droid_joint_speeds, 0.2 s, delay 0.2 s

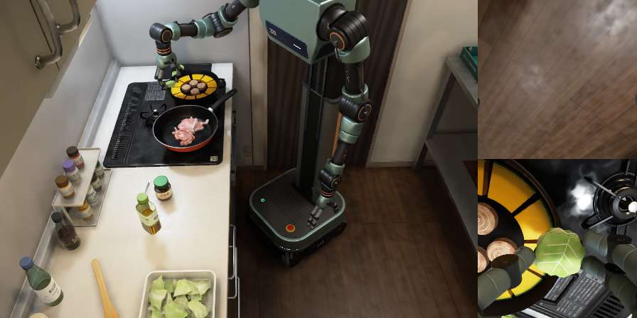R joints 6 42 107 45 -109 15, 429 -410 1010, -1 0 -100, 100 -5 -1, 39, tips 0 -28 145, 12 28 146, -12 29 147. L joints -17 6 43 0 -20 0, 140 316 555, 10 9 -99, -99 4 -9, 126, tips 0 75 145, 12 -74 147, -12 -74 147. Torso joints 847. Base. Camera 1020 1031 2063, -38 -59 -72, -82 58 -5

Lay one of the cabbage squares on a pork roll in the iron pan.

[0.01, -0.01, 0.00, -0.01, -0.01, 0.00, 0.81, 0.000, 0.000, 0.000, 0.000, 0.000, 0.000, 0.000, 0.000, 0.000, 0.01, 0.00, -0.01, 0.01, 0.00, -0.01, 0.00, 0.000, 0.000, 0.000, 0.000, 0.000, 0.000, 0.000, 0.000, 0.000, 0.000, 0.005, 0.023, -0.15]
